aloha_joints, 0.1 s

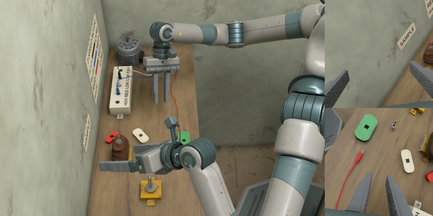R joints 57 11 -50 85 -106 97 -75, 607 61 94, -15 44 -89, 71 67 21, 30. L joints -12 59 45 142 -120 80 0, 496 498 315, 87 1 -49, -22 -89 -40, 128. Torso joints 682. Base. Camera 31 1073 1257, 34 -60 -72, -89 -45 -5
[-0.205, 1.034, 0.783, 2.478, -2.094, 1.394, 0.008, 1.00, 0.999, 0.189, -0.881, 1.492, -1.851, 1.691, -1.318, 0.23, 0.682, 0.000, 0.000, 0.000]

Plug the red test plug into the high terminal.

[-0.205, 1.033, 0.782, 2.478, -2.096, 1.394, 0.008, 1.00, 0.905, 0.216, -0.798, 1.529, -1.764, 1.671, -1.223, 0.23, 0.683, 0.000, 0.000, 0.000]
